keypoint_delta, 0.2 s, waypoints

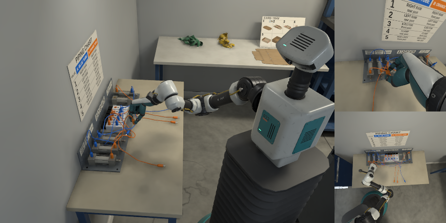R -140 764 911, -30 90 -30, -83 -9 56, 1, tips 16 35 124, 17 58 125, 7 45 62, -10 43 56, -22 42 51. Base. Camera 1864, 1 61 79, 100 -2 0

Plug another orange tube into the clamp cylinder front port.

R483506530478489489486490486t504523491i502479491m500500500r500500500l500500500 B500500500
